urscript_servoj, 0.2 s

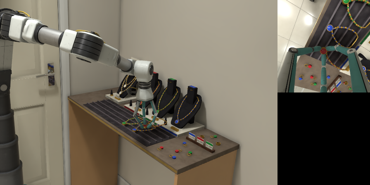R joints 77 78 -101 99 80 -63 32, 493 -542 64, 8 -1 -100, 99 -12 8, 17, tips 0 -16 198, 12 8 198, -13 7 199. Torso joints 495. Base. Camera -541 -1544 722, 66 68 -32, 72 -69 4
servoj([1.3380, 1.3544, -1.7654, 1.7293, 1.3945, -1.0915, 0.5529])
rq_move(230)
set_thumb([0.000, -0.016, 0.198])
set_index([0.012, 0.008, 0.198])
set_middle([-0.013, 0.007, 0.199])
set_torso([0.495])
set_base([0.000, 0.000, 0.0000])

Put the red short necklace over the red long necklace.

servoj([1.3327, 1.3421, -1.7414, 1.8743, 1.2230, -1.0427, 0.7671])
rq_move(251)
set_thumb([0.000, 0.001, 0.192])
set_index([-0.010, -0.005, 0.188])
set_middle([0.010, -0.007, 0.188])
set_base([0.000, 0.000, -0.0001])
